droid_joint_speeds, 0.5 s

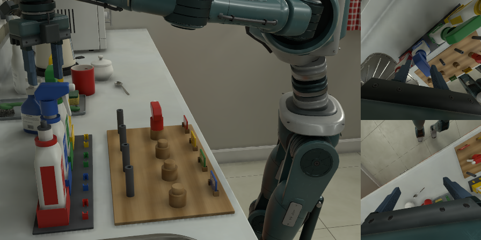R joints 121 50 -95 115 -64 98 -114, 371 -190 317, 0 0 -100, 0 100 0, 110. L joints 104 45 -95 47 -86 101 -33, 573 442 270, 0 0 -100, -58 -82 0, 50. Torso joints 492. Base. Camera 166 1354 569, 13 -91 -38, -99 -14 0

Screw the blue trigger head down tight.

[0.00, 0.00, 0.00, 0.00, 0.00, 0.00, 0.00, 0.00, -0.01, -0.01, 0.02, -0.02, -0.01, 0.01, 2.18, 0.54, 0.000, 0.000, 0.000, 0.000]
